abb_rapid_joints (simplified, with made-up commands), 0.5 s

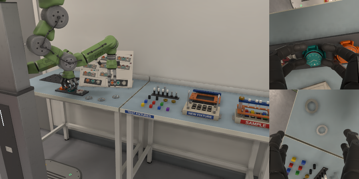R joints 30 -36 76 71 122 145 65, 372 -367 135, 0 0 -100, 89 46 0, 126, tips 18 -74 147, 18 74 147, -18 74 147, -18 -74 147. L joints -38 -6 17 95 131 134 67, 358 -22 23, -1 -1 -100, 18 98 -1, 27, tips 18 22 131, 18 -21 131, -18 -24 131, -18 23 131. Torso joints 764. Base. Camera -878 -1041 612, 87 35 -36, 38 -92 1
T_ROB_R: MoveAbsJ [30.2,-35.7,76.3,70.9,122.4,144.7,64.6], v10, fine, tool0;
T_ROB_R: g_MoveTo 126.1;
T_ROB_R: Set_thumb [18.4,-73.8,146.7];
T_ROB_R: Set_index [18.4,73.7,146.7];
T_ROB_R: Set_middle [-18.4,73.7,146.7];
T_ROB_R: Set_ring [-18.4,-73.7,146.7];
T_ROB_L: MoveAbsJ [-37.8,-6.2,17.1,95.1,130.8,134.4,67.5], v10, fine, tool0;
T_ROB_L: g_MoveTo 27.3;
T_ROB_L: Set_thumb [18.3,22.1,131.2];
T_ROB_L: Set_index [18.4,-21.2,130.7];
T_ROB_L: Set_middle [-18.4,-23.7,131.0];
T_ROB_L: Set_ring [-18.4,23.4,130.9];
Set_torso [764.0];
Set_base [0.0,0.0,0.0];

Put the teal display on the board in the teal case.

T_ROB_L: MoveAbsJ [-37.8,-6.2,17.1,95.2,130.8,134.3,67.5], v10, fine, tool0;
T_ROB_L: g_MoveTo 44.1;
T_ROB_L: Set_thumb [18.3,30.4,131.2];
T_ROB_L: Set_index [18.4,-29.2,130.8];
T_ROB_L: Set_middle [-18.4,-19.8,125.7];
T_ROB_L: Set_ring [-18.4,20.5,125.5];
Set_base [-0.1,0.0,0.0];
